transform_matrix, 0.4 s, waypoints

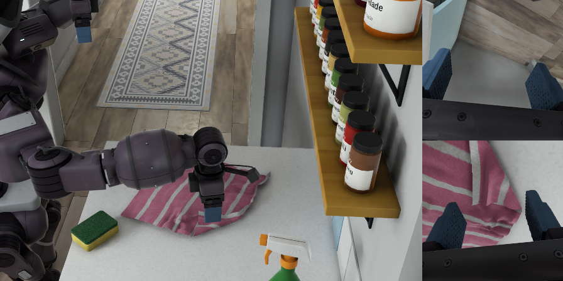R 709 -624 63, 1 0 -100, -5 -100 0, 76. L 455 -52 270, 0 0 -100, 0 100 0, 94. Camera 501 -1605 990, 17 79 -59, 98 -20 1
right matrix: 0.999 -0.047 0.007 0.709 -0.047 -0.999 -0.002 -0.624 0.008 0.001 -1.000 0.063; gripper: 0.076
left matrix: -1.000 0.001 0.001 0.455 0.001 1.000 -0.001 -0.052 -0.001 -0.001 -1.000 0.270; gripper: 0.094

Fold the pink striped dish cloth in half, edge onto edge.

right matrix: 0.994 -0.106 0.009 0.709 -0.106 -0.994 -0.003 -0.624 0.009 0.002 -1.000 0.057
left matrix: -1.000 0.001 0.000 0.456 0.001 1.000 0.000 -0.053 0.000 0.000 -1.000 0.269
